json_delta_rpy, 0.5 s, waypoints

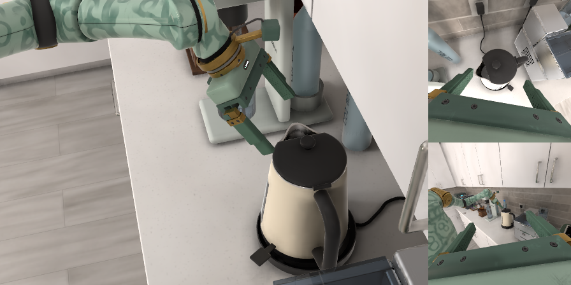R 415 -73 505, -5 100 -7, 99 6 11, 110. L 375 588 291, 58 15 -80, 24 -97 -1, 110. Camera 697 -2 997, -40 53 -75, 84 54 -6

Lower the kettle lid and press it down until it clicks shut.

{"right": {"position": {"x": 0.3, "y": 0.0, "z": -0.1}}, "left": {"position": {"x": -42.8, "y": -31.5, "z": 32.1}, "rotation": {"roll": -0.2, "pitch": 0.4, "yaw": 0.0}}}
